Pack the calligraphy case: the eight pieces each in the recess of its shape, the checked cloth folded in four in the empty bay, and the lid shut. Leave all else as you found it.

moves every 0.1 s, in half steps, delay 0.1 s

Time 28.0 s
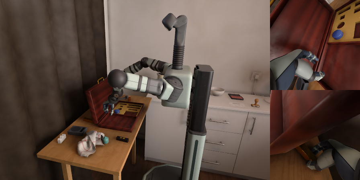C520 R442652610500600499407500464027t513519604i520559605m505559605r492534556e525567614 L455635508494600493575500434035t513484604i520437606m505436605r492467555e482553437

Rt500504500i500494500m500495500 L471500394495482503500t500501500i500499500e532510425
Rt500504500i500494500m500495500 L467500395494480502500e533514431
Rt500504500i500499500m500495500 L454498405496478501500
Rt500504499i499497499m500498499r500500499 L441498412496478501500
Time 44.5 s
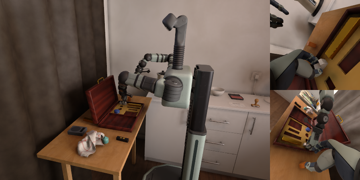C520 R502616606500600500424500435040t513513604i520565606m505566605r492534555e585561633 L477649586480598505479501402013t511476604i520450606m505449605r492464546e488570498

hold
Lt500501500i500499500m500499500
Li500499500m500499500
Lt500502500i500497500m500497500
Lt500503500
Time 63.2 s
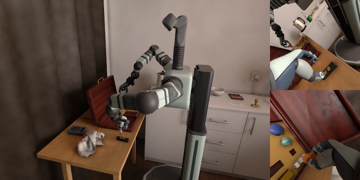C520 R477632582501600500402501518018t513523604i519554605m505553606r492536547e540540616 L484638463500600500466500406039t513487605i520435606m505435605r491466555e513563394

R491548475500506500500
R498542494
R503524503
R505506503
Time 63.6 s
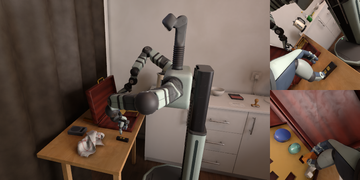C520 R474641574501600501403500524018t513523604i519554605m505553606r492536547e528544607 L484639463500600501466501406039t513487605i520435606m505435605r491466555e513563394

hold
hold
hold
hold
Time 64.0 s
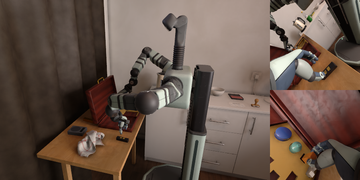C520 R475642574500600500403500524018t513523604i519554605m505553606r492536547e527545608 L484638463500600501466501406039t513487605i520435606m505435605r491466555e513563394

R501498504
R501498504
hold
R502500501
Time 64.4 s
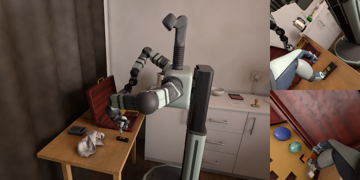C520 R475642575500600500403500524018t513523604i519554605m505553606r492536547e528545608 L484638463500600501466501406039t513487605i520435606m505435605r491466555e513563394

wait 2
R502500499t499511497i500495499m500494498
R501502496504496501500
R500504494507494502500
R501506496504494501500
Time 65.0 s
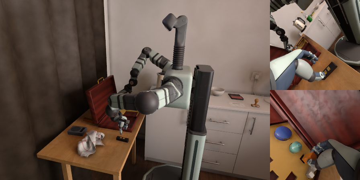C520 R474643574500600503402499522018t512523604i520553605m505553606r492536547e527545607 L484638463500600501466501406039t513487605i520435606m505435605r491466555e513563394

R501508498502496501500
R502508499
R502508501
R502508501
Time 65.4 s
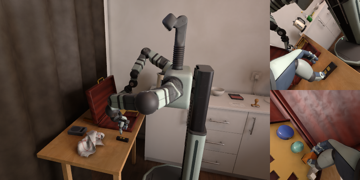C520 R474645574499600504402498520018t512523604i520553605m505553606r492536547e525546606 L484638463500600501466501406039t513487605i520435606m505435605r491466555e513563394

R502508501
R502510501
hold
R502498501
